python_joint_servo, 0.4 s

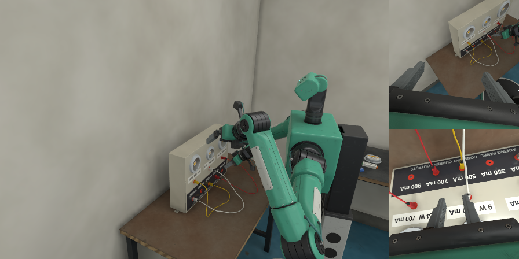R joints 44 41 -75 139 8 -108 89, 464 -172 206, 69 -17 -70, 24 97 0, 32. L joints 14 81 42 123 -61 90 -18, 388 387 615, 56 -54 -63, -81 -54 -25, 110. Torso joints 741. Camera 206 1312 1048, 28 -88 -38, -95 -31 1
right.servo_j([0.771, 0.720, -1.301, 2.421, 0.137, -1.885, 1.555])
right.gripper.move(0.032)
left.servo_j([0.243, 1.405, 0.739, 2.152, -1.058, 1.565, -0.316])
left.gripper.move(0.110)
torso.move(0.741)

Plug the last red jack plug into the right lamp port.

finish()
